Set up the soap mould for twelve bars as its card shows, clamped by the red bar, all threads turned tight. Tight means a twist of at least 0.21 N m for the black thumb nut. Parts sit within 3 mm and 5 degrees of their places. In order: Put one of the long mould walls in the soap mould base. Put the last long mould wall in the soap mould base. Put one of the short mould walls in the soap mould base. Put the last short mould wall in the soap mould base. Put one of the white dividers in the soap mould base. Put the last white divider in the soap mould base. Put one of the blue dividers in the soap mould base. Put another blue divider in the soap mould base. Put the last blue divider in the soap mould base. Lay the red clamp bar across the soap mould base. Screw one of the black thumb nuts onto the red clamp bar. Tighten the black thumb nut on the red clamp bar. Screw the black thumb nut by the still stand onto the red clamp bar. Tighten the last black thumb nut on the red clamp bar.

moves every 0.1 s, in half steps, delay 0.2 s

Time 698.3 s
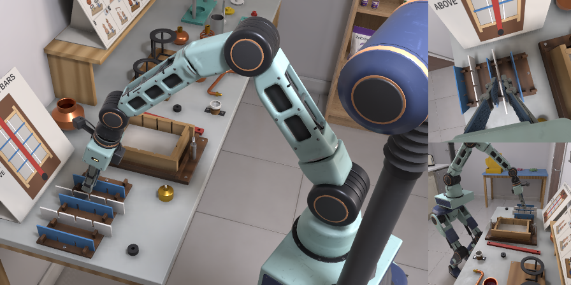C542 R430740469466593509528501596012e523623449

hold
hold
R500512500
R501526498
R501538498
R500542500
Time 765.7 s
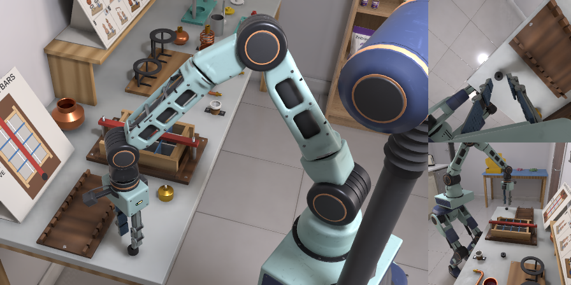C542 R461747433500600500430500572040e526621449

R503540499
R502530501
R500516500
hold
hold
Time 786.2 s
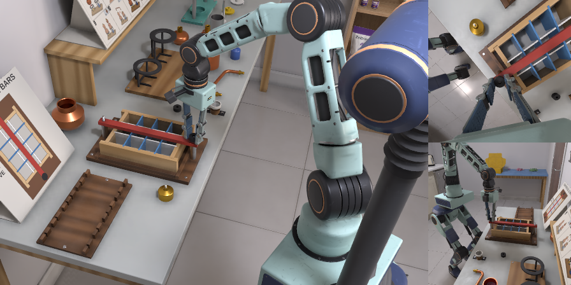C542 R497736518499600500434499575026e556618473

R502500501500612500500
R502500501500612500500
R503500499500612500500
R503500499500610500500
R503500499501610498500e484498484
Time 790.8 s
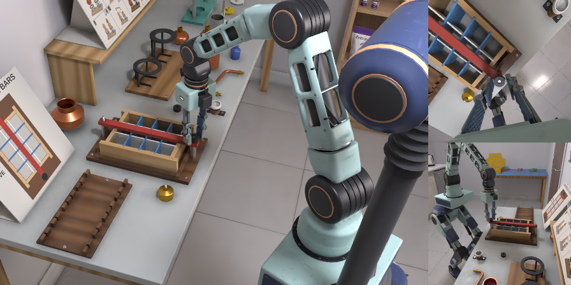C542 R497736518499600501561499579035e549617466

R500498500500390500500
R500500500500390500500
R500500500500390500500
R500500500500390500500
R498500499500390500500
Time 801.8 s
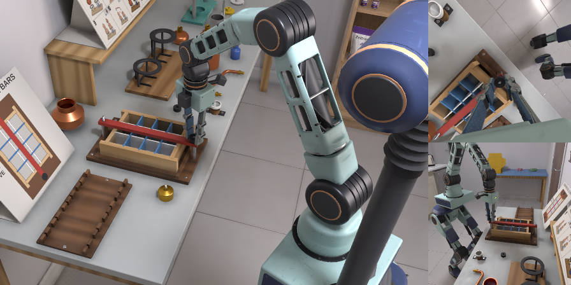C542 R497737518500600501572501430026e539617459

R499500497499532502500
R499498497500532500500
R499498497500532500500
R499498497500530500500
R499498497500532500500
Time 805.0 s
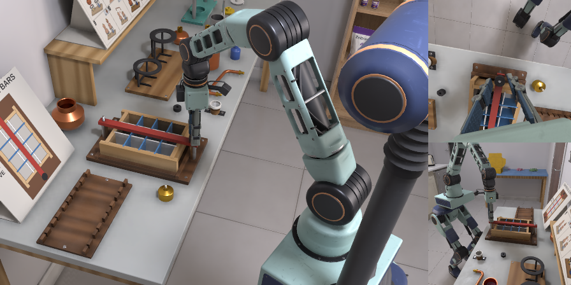C542 R497735518501600501520500402040e537617455

R500462500500468500500
R500458500500466500500
R500456500500466500500
R500464500497474501500
R500474500498482499500
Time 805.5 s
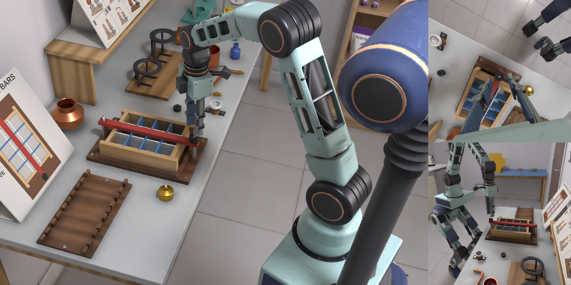C542 R497724518500600501550501413040e542613453

R500488500500490500500
hold
hold
hold
hold
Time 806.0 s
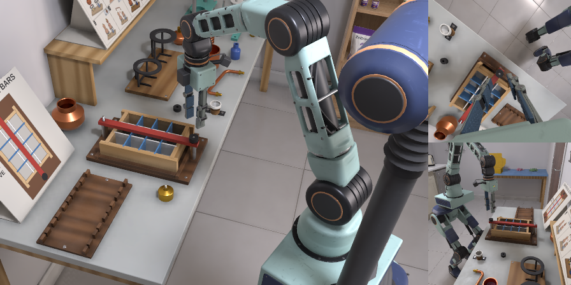C542 R497719518500600501560501420040e544612452

B504500500
B516500500
B532500500
R496502503 B545500499
B551500499
B550499499
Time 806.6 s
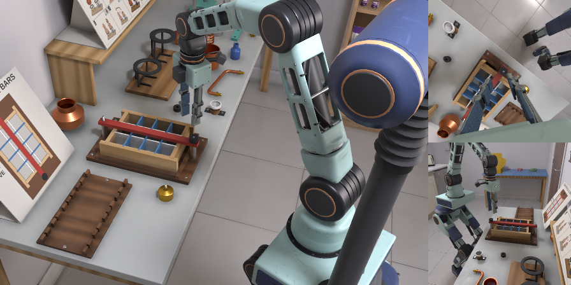C542 R490719523500600501559501420040e534612459

B542499500
B528500500
B511500500
hold
hold
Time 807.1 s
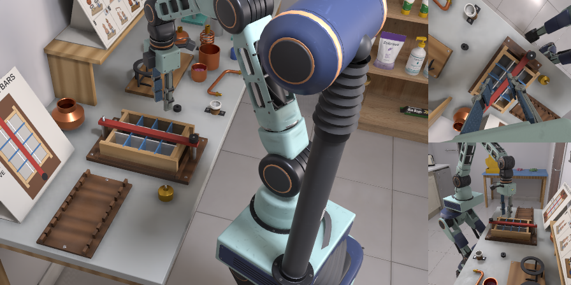C542 R472720537500600501559500419040e519613471

hold
hold
hold
R501486503500496500500
R501472507500490500500
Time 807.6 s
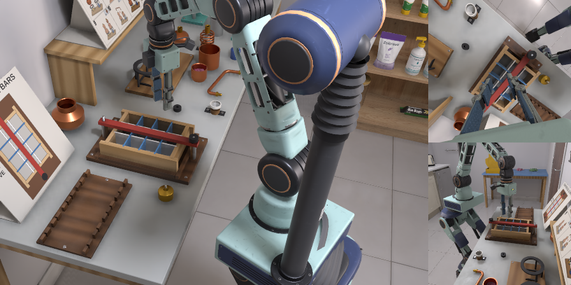C542 R473719536500600501559501419040e520612471

R504468523500466500500
R507478538500438500500
R509496550498420499500
R510510556498410499500
R510518560499404502500
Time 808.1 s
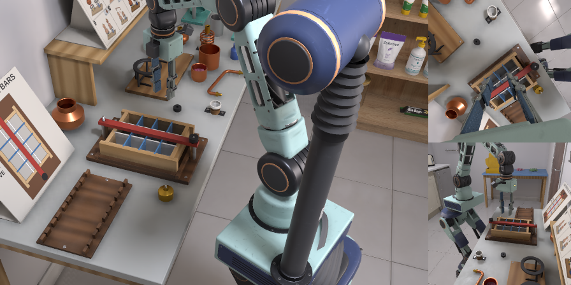C542 R474713544500600501587501451040e521613475

R511520559499402502500
R511520559500402500500
R509522559500402500500
R510524558500404500500
R511528559500404500500
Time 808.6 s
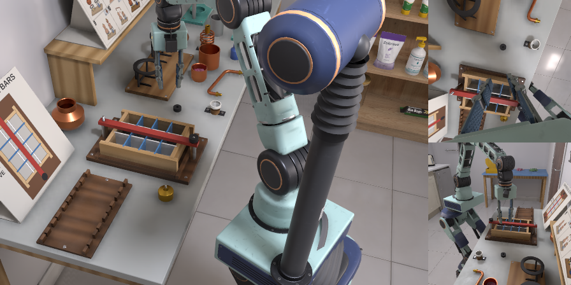C542 R477719560500600500593500538040e521621489

R510530558499402502500
R510534558501406503500
R510548553502414501500
R508562543502428501500
R503572527502454501500
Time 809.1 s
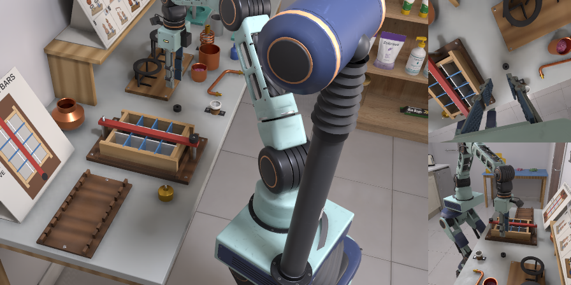C542 R480728575500600499530500595040e524632504

R501570510502482501500
R500558500
R500540500
R500520500
R501506498500500500500
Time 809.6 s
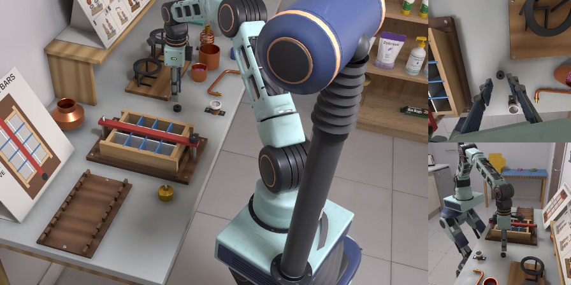C542 R481744579500600500510500600040e523640510

hold
hold
hold
R502514501
R504530502
R505542503
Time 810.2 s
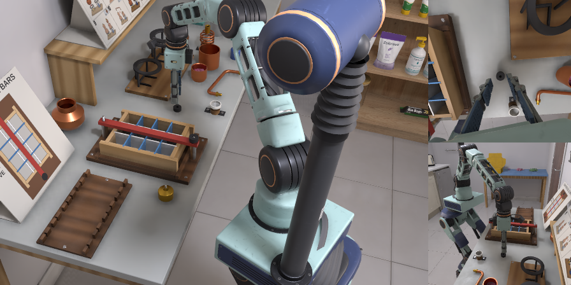C542 R481746579500600500510500600040e523640511

R505544503
R502542501
R500532500
R500516500
R501506498
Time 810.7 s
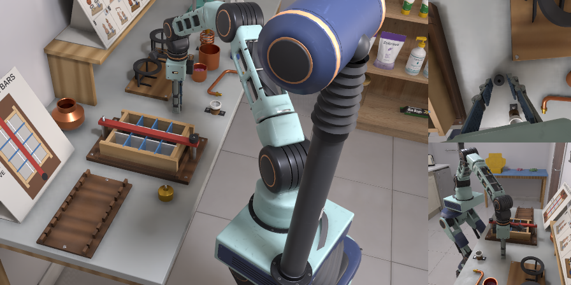C542 R482757580500600500510500600040e522645514

hold
hold
R500498500500500500460
hold
hold
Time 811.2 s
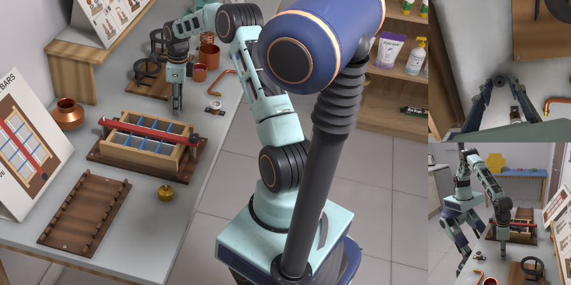C542 R482758579500600500510500600039e522645514

hold
hold
hold
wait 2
R499484502
R499464502
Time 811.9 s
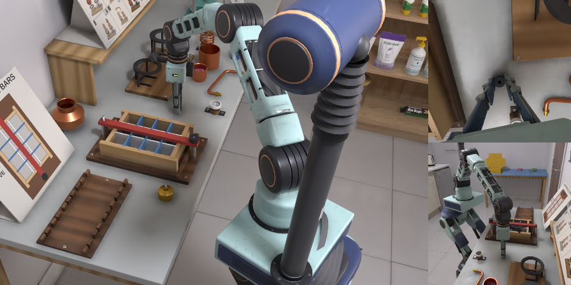C542 R482758579500600500510500600026e522645514

R500444500
R500432500
R498424499
R495426497500496500500
R482430488500476500500
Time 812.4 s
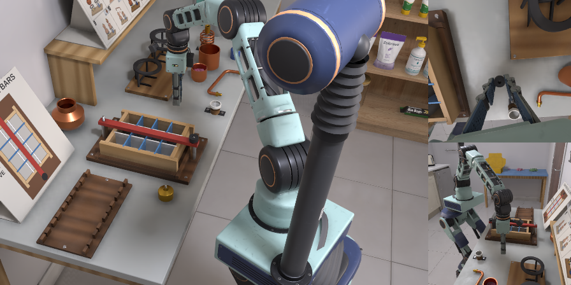C542 R482745579500600500510500600026e524639510

R465438472498454499500
R444454456498430499500
R431474446498412499500
R424486443500404500500
R422490439499400502500
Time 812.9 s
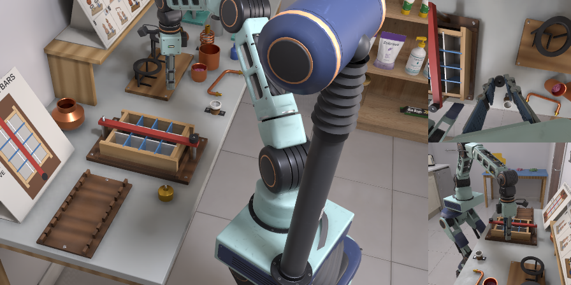C542 R473728572500600500469500595026e523633505

R423492440499402502500
R423494440497402501500
R422498439497402501500
R423500440499402502500
R425502441499402502500
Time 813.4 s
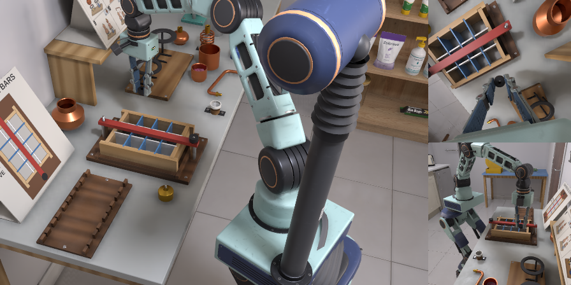C542 R452726556500600500405500532026e517634503

R426504444499404502500
R435508448499414502500
R447508460501432503500
R467516473501456503500
R481522485499476502500
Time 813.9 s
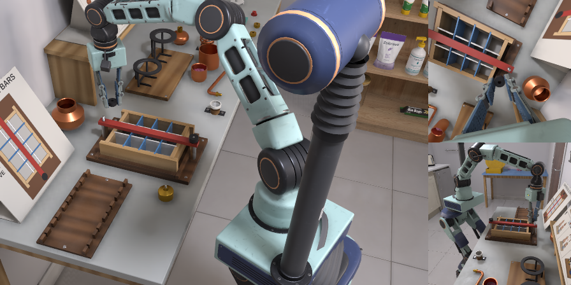C542 R433727541500600500414500449026e509640502

R492516493
R498504499500498500500
hold
hold
hold
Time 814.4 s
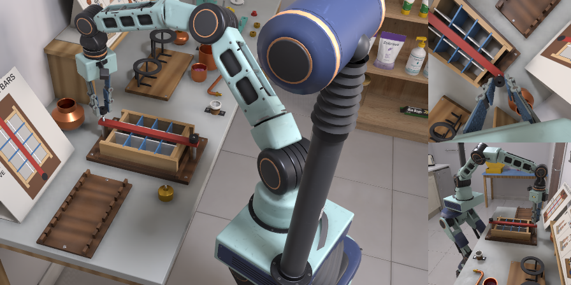C542 R429730538500600500423500436026e507641503

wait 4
R500502500
R499508497
R500510496502500501500
R502510496
R503510499
R500512500
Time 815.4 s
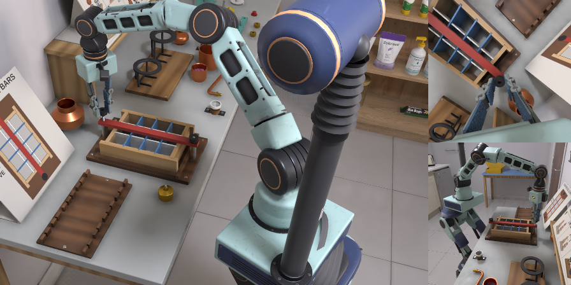C542 R429732537499600501423500436026e508641503

R500512500
R500512500
R500512500
R500510500
hold
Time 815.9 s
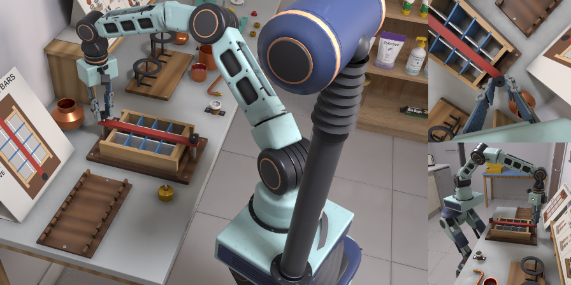C542 R429735537499600501423500436026e507642503

hold
R500504500500546500500
R500504500500592500500e492494489
R502504501500610500500
R502504501500612500500
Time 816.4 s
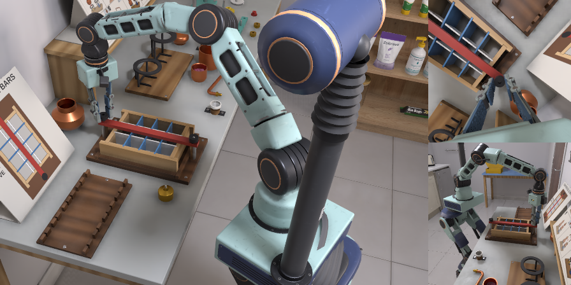C542 R429736537499600501411500455026e506642502

R502504501500612500500
R502504501500612500500
R502502501502612501500
R502502501502612501500
R502502501500612500500
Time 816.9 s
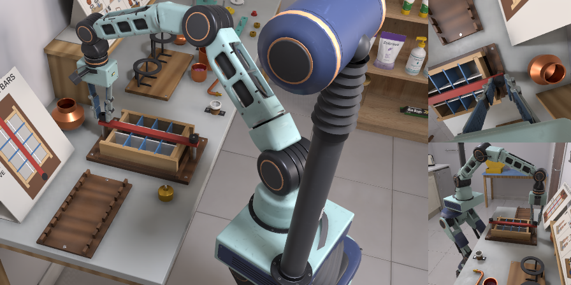C542 R429736537499600500416499554026e503639496

R501502503500612500500
R501502503502612501500
R501502503502612501500
R503502504500612500500
R503502504500610500500
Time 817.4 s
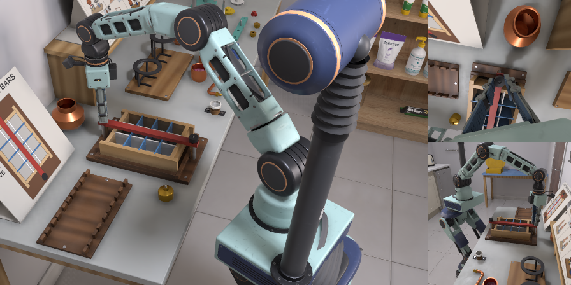C542 R429736537499600501505500600026e498637491

R503502504500610500500
R503502504500610500500
R503502504500612500500
R503502504501610498500
R504500505501612498500
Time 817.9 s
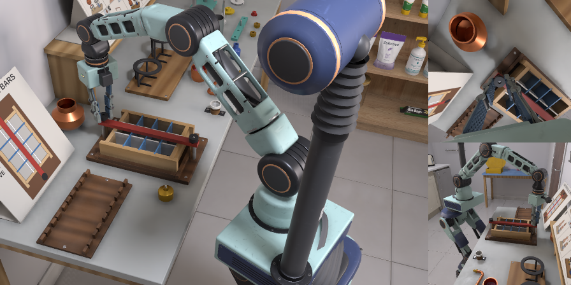C542 R429736537499600500588501547026e494637485

R504500505502610501500
R503500506503612499500
R503500506501612498500
R503500506502610501500
R503500506503612499500
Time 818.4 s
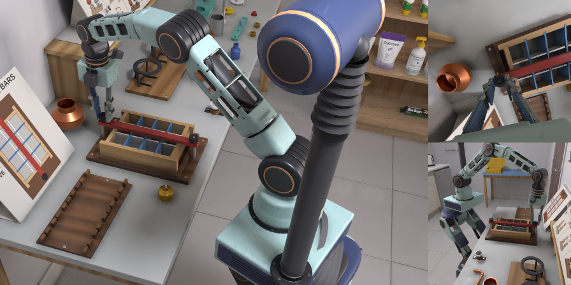C542 R429736537499600500585501447026e490638479

R503500506501612498500
R505498507503612499500
R505498507503610499500e488506484
R505498507503602499500
R505498507503566499500
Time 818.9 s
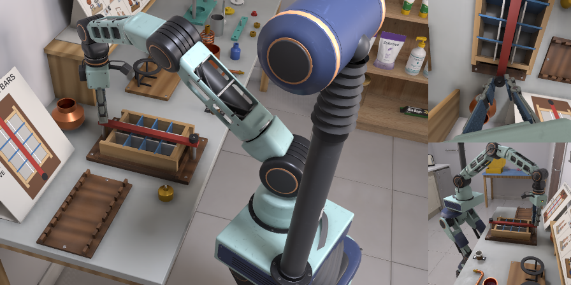C542 R428736536499600500498500400026e485639474

hold
R505498507501504498500
hold
hold
R500500500500500500500
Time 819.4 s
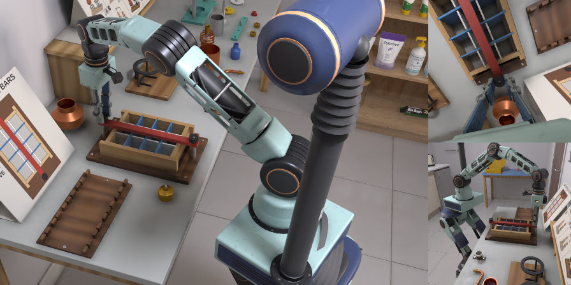C542 R428736536499600500459500409026e484640473

hold
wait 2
R502500501500500500510
R502500501500500500509
hold
hold
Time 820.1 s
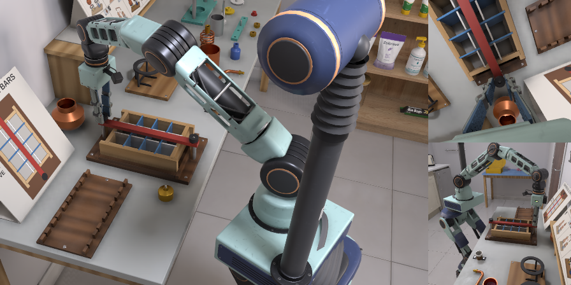C542 R429736537499600500459500409036e484640473

R498500499500498500500
R500498500500486500500
R502498501503470499500
R504498502503442499500
R500500500500410500500
R500500500498396499500
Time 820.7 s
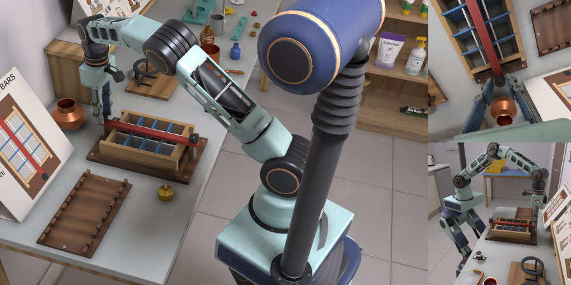C542 R429736537499600501474501403035e485639474

R500500500498392499500
R498500499500392500500
R500500500500394500500
R501500498501394498500
R500500500500394500500
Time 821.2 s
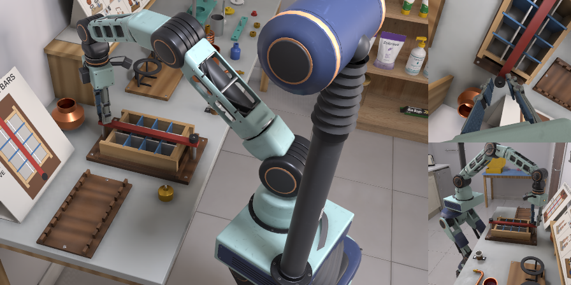C542 R429736537499600501566501425035e490637479

R498500499498394499500
R500500500498392499500
R500500500500394500500
R500500500500394500500
R500500500500394500500
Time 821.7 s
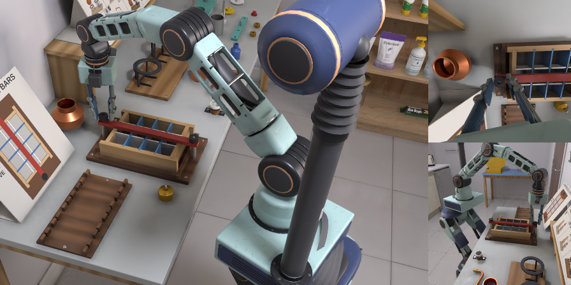C542 R429736537499600501599501516035e494636484

R498500499501392498500
R500500500501392498500
R500500500498392499500
R500502500498392499500
R501500498500394500500
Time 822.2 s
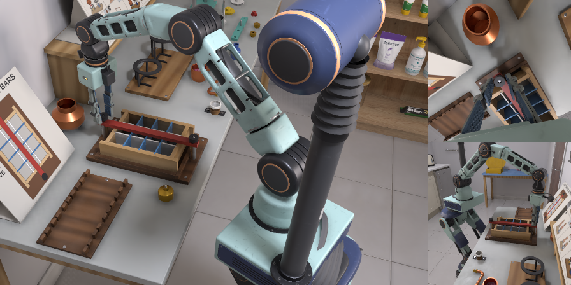C542 R429736537499600501539499592035e498637490

R499500497500392500500
R500500500500394500500
R500502500500394500500
R501502498500392500500
R498500499501394498500
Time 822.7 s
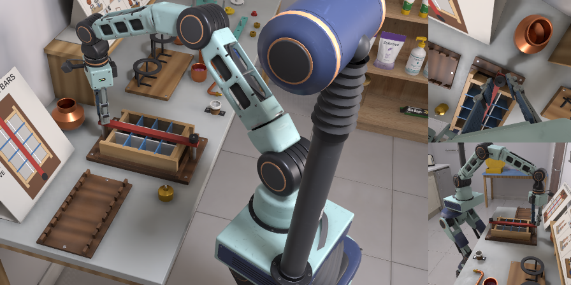C542 R429736537499600501443499582035e502638495

R498500499501396498500
R500500500500428500500
R502500501
R500500500500496500500
R498500499500500500465
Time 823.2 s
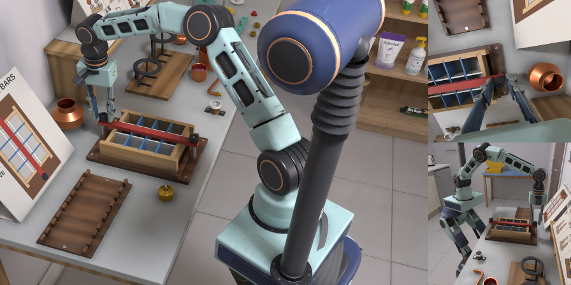C542 R429736537499600501401499514035e505639499

hold
hold
hold
R500500500500502500500
R500500500500538500500
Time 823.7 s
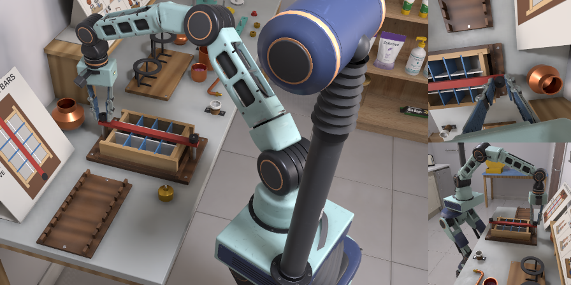C542 R429736537499600501401499514027e505640499

R502500501500582500500
R502500501500604500500
R502500501500610500500
R502500501500612500500
R504500500500612500500
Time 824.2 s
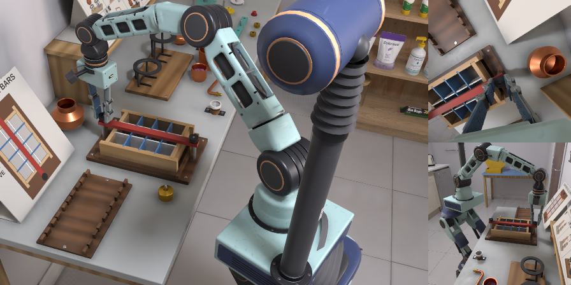C542 R429736537499600501426499567026e502638495

R504500500500610500500
R504500500500612500500
R504500500500612500500
R505500498500612500500
R505500498500612500500
